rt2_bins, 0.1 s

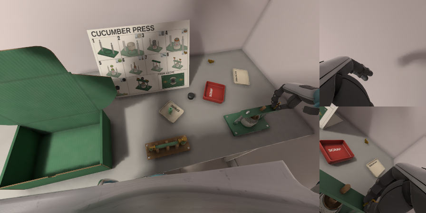R 341 -476 127, 0 1 -100, 99 -11 0, 1, tips 11 38 123, 20 46 121, 7 61 126. L 579 62 601, 42 -11 -90, -87 22 -44, 96, tips 15 12 123, 21 -106 124, 4 -106 125. Base. Camera 124 -7 562, 52 -6 -85, -12 -99 0

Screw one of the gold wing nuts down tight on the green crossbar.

0 129 127 128 129 127 108 255 128 128 128 128 129 129 128 128 128 128 128 128 128 128 128 0 128 128 128 128 128 128 128 128 128 128 128 128
